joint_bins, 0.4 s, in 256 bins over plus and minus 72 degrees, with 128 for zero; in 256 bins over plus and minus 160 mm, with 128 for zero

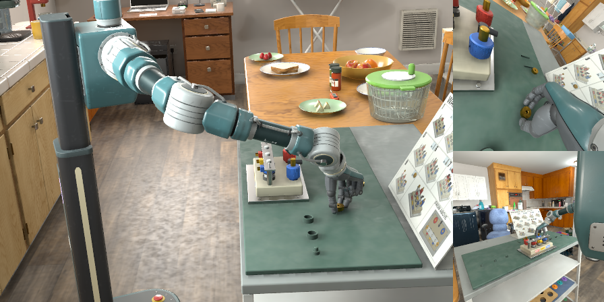R joints 53 79 -72 65 128 -50 -68, 493 -532 827, 0 0 -100, 84 55 0, 28, tips 15 26 124, 23 69 125, 6 68 125, -10 40 66, -21 39 60. Torso joints 677. Base. Camera -216 -1800 1548, 29 88 -36, 94 -33 -5

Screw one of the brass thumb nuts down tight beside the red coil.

128 128 128 128 128 128 128 45 128 130 128 128 123 128 128 122 128 128 128 128 128 128 128 128 128 128 128
